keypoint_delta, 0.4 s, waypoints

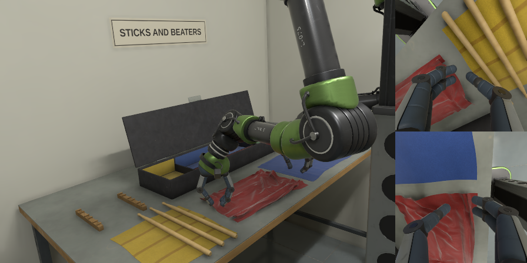R 336 430 1103, 0 100 0, 68 0 -74, 39, tips 0 -29 145, 12 28 147, -12 28 147. L 23 427 868, 0 100 0, -100 0 2, 17, tips 0 18 145, 12 -16 146, -12 -16 146. Base. Camera 1295, -2 24 97, 100 8 0

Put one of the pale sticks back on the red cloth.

R506482508497500504502499497t500500500i500500500m500500501 L459504499499499477498500518t500501500i500499500m500499500 B500500500
